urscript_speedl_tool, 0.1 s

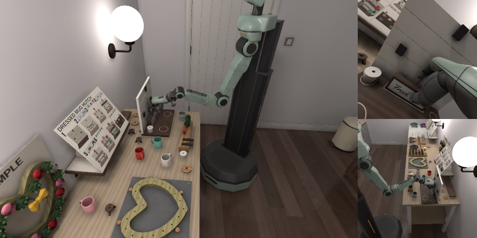R -199 803 1212, -36 93 3, -93 -36 10, 17, tips 20 31 149, 21 82 150, 8 52 89, -13 48 80. Base. Camera 896, 0 58 81, 100 1 0

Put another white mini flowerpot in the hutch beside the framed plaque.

speedl(in_tool([0.002, 0.005, -0.041, 0.00, 0.00, 0.00]), a=5)
rq_move(217)
set_thumb([0.000, 0.000, 0.000])
set_index([0.000, 0.000, 0.000])
set_middle([0.000, 0.000, 0.000])
set_ring([0.000, 0.000, 0.000])
set_base([0.000, 0.000, 0.00])
